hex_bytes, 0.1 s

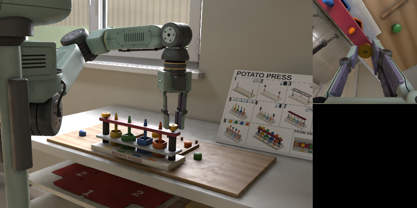R 55 240 951, 0 100 0, 94 0 33, 27. Base. Camera 1184, 1 19 98, 100 -3 0

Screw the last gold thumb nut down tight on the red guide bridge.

80A7FA8008037FCAC8DA0800800800
